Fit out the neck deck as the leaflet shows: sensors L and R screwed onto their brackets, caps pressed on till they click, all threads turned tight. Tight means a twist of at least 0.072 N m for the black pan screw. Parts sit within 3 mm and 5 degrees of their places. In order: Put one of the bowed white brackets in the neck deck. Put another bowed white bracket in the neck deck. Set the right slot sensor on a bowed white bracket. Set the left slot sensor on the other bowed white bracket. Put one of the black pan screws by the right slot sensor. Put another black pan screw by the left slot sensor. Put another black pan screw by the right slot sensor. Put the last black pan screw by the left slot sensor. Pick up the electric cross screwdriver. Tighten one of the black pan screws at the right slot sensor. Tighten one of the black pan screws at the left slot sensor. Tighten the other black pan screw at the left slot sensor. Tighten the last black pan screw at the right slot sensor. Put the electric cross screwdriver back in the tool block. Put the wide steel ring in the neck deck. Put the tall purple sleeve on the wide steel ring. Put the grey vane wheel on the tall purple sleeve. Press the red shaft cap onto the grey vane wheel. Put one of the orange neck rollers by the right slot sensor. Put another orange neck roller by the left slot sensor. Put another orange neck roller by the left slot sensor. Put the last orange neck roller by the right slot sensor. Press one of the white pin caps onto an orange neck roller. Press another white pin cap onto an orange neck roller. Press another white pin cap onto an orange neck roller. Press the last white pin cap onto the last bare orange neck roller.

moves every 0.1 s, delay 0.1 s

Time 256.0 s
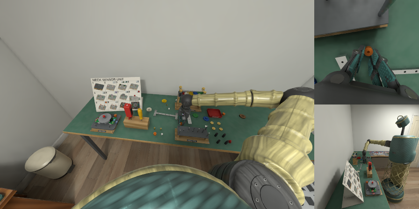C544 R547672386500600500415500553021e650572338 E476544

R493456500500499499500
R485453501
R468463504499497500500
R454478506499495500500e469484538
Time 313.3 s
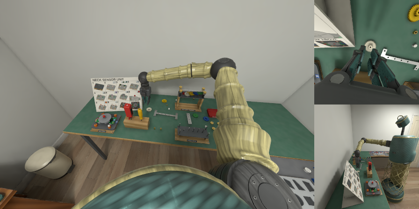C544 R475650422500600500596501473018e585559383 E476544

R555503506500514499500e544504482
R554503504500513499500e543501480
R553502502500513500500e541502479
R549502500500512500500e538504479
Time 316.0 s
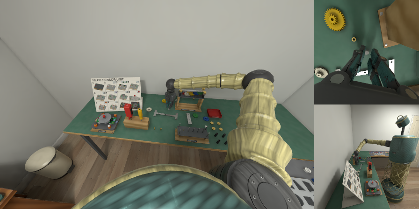C544 R523665425500600500577500437018e620567366 E476544

R500517499
R500513500
R500506500
hold
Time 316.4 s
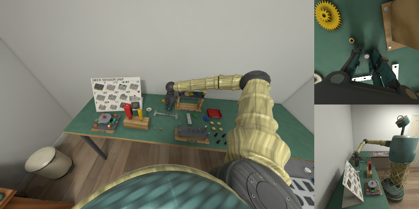C544 R523672425500600500578500437025e619568367 E476544

hold
R500500500500500500475
hold
hold
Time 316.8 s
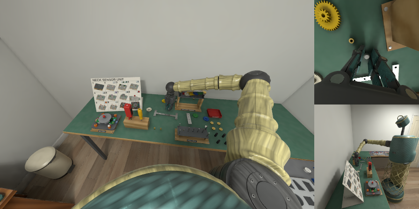C544 R523672425500600500578500437011e619569367 E476544

hold
hold
hold
R499484499e504497497
R498468499e505492496
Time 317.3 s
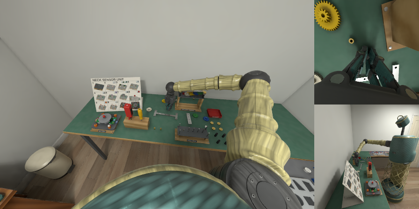C544 R523672425500600500578500437008e619569367 E476544

R493455499e503487497
R484454498499501500500e497485501
R467465497e482487511
R452481495500501499500e468490520
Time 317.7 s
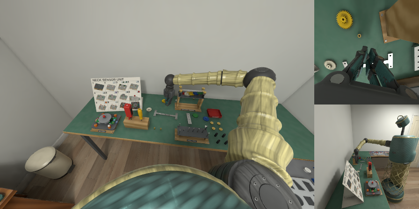C544 R519654425499600500577501436008e620564366 E476544

R444492493500501499500e462494523
R444497492500501500500
R445498490500501501500
R444497489500502501500e457495519
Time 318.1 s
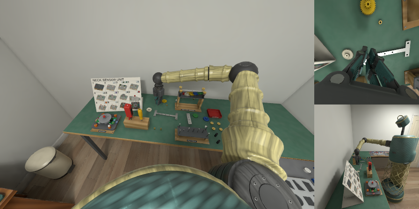C544 R496651421501600500576499435008e604561375 E476544

R444497488e458498517
R445498488500501500500e456499516
R445497486501501500500e456497514
R446497485501502500500e453499513
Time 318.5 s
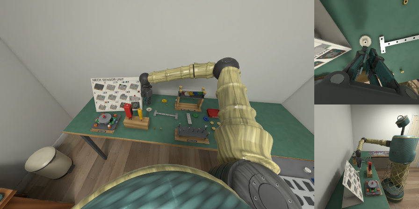C544 R472649416500600500575499434008e585559383 E476544

R446498484e453500511
R446498483500501501500e453499509
R446497482500501501500e453499507
R447497481e453499505
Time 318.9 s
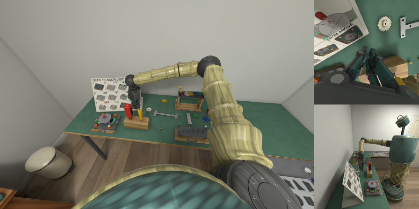C544 R449649409500600500573500432008e565558387 E476544

R448497480500502500500e453498503
R448497479e454499501
R448497478e452502500
R448498477501501501500e453502498
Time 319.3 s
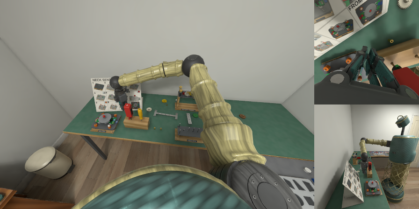C544 R427647400501600499572499431008e544557389 E476544

R449498477501502501500e453501496
R450498475e454502494
R450496474500501500500e454502492
R451497474500501500500e453502490
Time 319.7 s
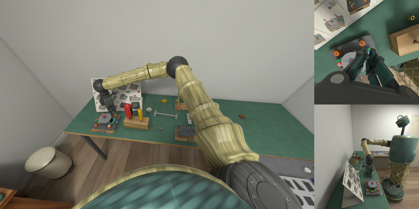C544 R405646390500600500571500429008e524558387 E476544

R452498473500502501500e455502489
R455498474e459502488
R461500476e464503488
R468504480500501500500e469506489
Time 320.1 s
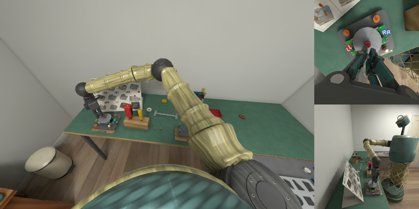C544 R385646379500600500569500428008e504559382 E476544

R476511484
R483519488
R490523493
R496522498e493513498
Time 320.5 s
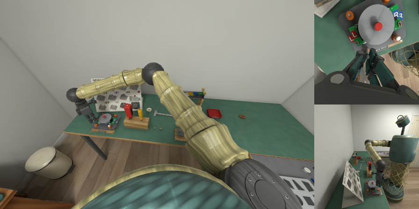C544 R376652372501600499569499427008e492563378 E476544

R499516499e499512500
R500510499
R500504500
R500503499
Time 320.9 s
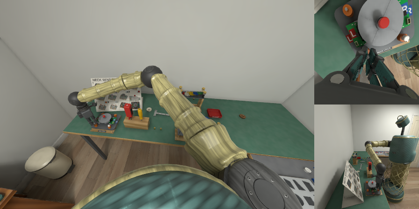C544 R375658372500600499569499427008e491567377 E476544

hold
hold
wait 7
R501500500
hold
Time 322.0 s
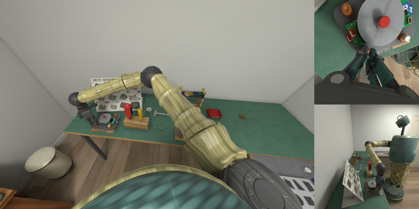C544 R375658372500600500569499427008e490567377 E476544

hold
R500500500
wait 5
R500501499
R500502499
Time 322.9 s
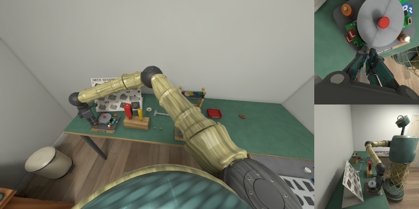C544 R375658372500600500569499427008e491567378 E476544

R500503499501500500500
R500503500
R500503500
R500504500
